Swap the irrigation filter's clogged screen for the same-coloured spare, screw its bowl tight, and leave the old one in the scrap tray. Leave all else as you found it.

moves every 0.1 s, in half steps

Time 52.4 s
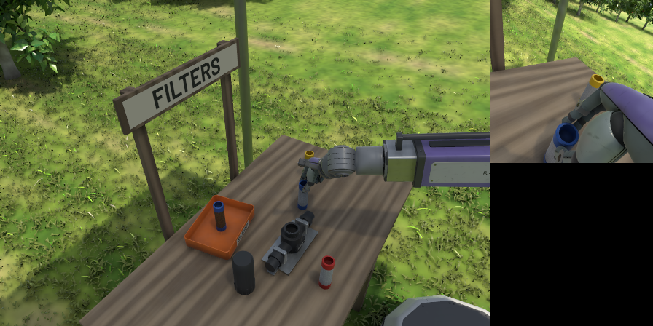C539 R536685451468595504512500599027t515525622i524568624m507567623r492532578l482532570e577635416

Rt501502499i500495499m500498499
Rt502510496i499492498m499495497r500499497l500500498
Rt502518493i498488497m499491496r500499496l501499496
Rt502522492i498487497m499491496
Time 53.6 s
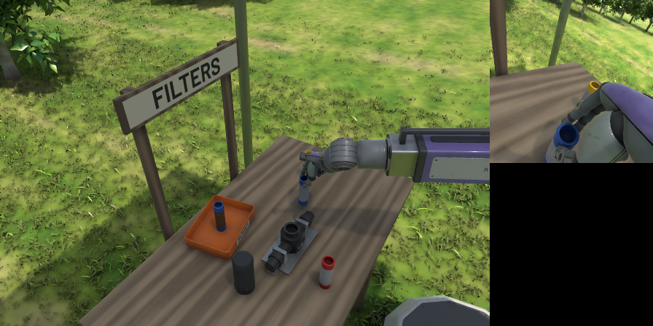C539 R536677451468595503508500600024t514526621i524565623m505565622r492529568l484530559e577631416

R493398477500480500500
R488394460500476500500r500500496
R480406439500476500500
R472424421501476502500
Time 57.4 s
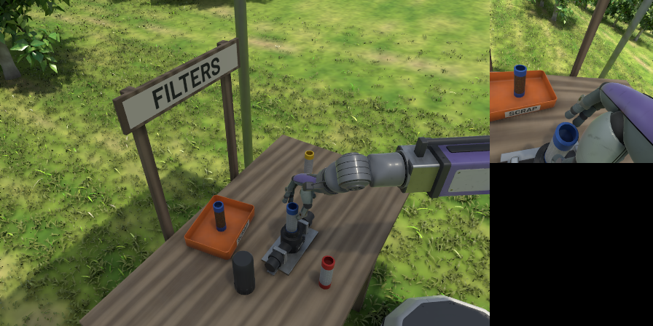C539 R522668412469595489467500594049t515515622i524581623m507578623r492529572l482532565e575622392

Rt500502500i500498500r500501503l500501502
R505492503r500501503l500501503
R510474505r500501503
R512458505500496500500t500497500i500503500m500504500r500501503
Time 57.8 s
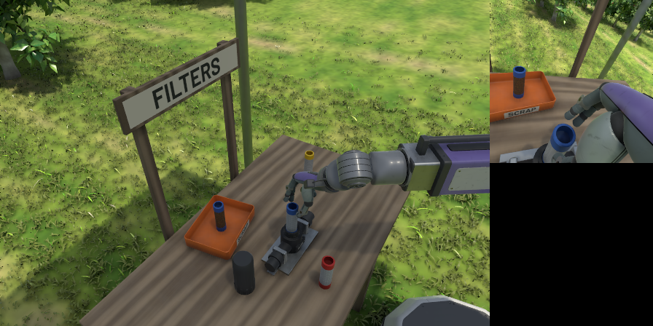C539 R523666412469595489467500594046t515517622i524579623m507578623r492531576l482532567e576621393

R503454497502488499500t500493500i500506500m500507500r500501503l500500502
R490462488504476499500t500490500i500509500m500510500l501500503
R477474478508466498500t500492500i500508500m500508500
R469484474509462495500t500495500
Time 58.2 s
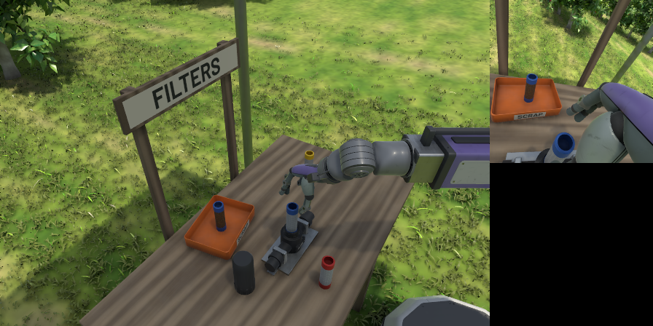C539 R520660409473595488452497588065t515508622i524588623m507588623r492532578l482532570e576615393

R464492471509460495500l500500501
R464494469507460496500
R464496469508458498500
R464496469508460498500
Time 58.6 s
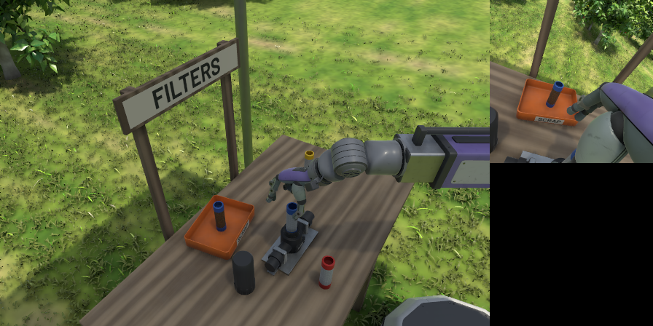C539 R513659403479597487431495572067t515506622i524589623m507589623r492532579l482532570e572614393

R464498469510460497500
R464500469509460495500
R464502469509458495500
R464502469507458496500
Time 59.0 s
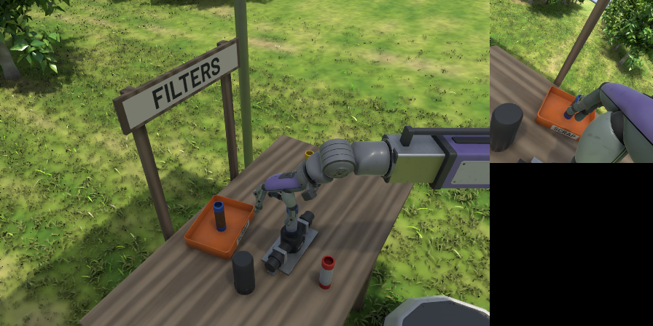C539 R506659397486598489414493551067t515506622i524589623m507589623r492532579l482532570e565614392

R465500469507460496500
R465502469507460496500
R463502467507460496500
R463504467507460496500
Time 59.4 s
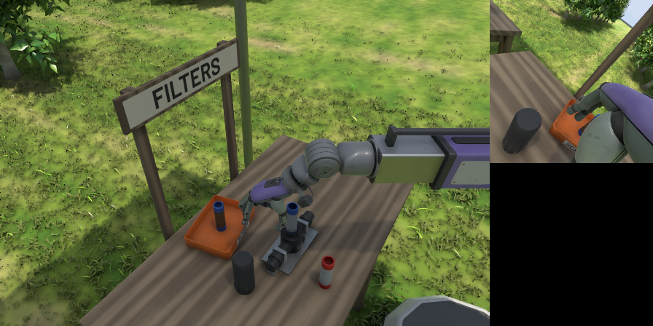C539 R499660391491599491404494527067t515506622i524589623m507589623r492532579l482532570e558614392

R465506469508460498500
R465508469510458497500
R465508469509458495500
R465508469507460496500
